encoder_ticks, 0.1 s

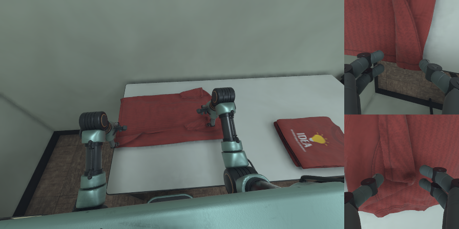R joints 14 2 100 4 -103 -7, 528 -239 79, 21 3 -98, 97 14 21, 54, tips 0 -37 146, 12 35 147, -12 35 147. L joints 3 1 114 1 -104 1, 464 242 74, 22 0 -98, -98 -1 -22, 54, tips 0 36 146, 12 -35 147, -12 -35 147. Torso joints 718. Base. Head -6 54. Camera 124 -7 710, 58 -6 -81, -10 -100 0
2212,2069,3189,2093,880,1965,54,0,-37,146,12,35,147,-12,35,147,2078,2063,3343,2064,869,2060,54,0,36,146,12,-35,147,-12,-35,147,718,0,0,2048,1983,2667

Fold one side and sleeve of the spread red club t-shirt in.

2130,2082,3274,2133,963,1944,62,0,-40,146,12,40,147,-12,40,147,2000,2034,3416,2034,966,2046,61,0,39,146,12,-38,147,-12,-38,147,718,0,0,2048,1983,2667
